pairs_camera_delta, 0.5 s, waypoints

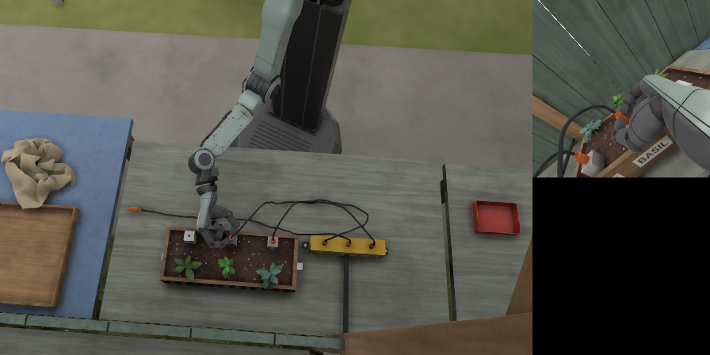R -103 190 1344, 75 66 5, -63 74 -24, 2, tips 23 40 129, 25 68 131, 8 54 75, -14 52 67. Base. Camera 1457, 0 -35 -94

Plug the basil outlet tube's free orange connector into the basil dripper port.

position x=-1 y=-2 z=+4 rotation rx=+0.1 ry=+0.1 rz=+0.0 grip=-2 thumb thumb_x=+3 thumb_y=+26 thumb_z=-14 index index_x=+5 index_y=-24 index_z=-18 middle middle_x=+0 middle_y=+0 middle_z=+1 ring ring_x=+0 ring_y=+0 ring_z=+0 | base forward=+0 left=+0 turn_left=+0.0
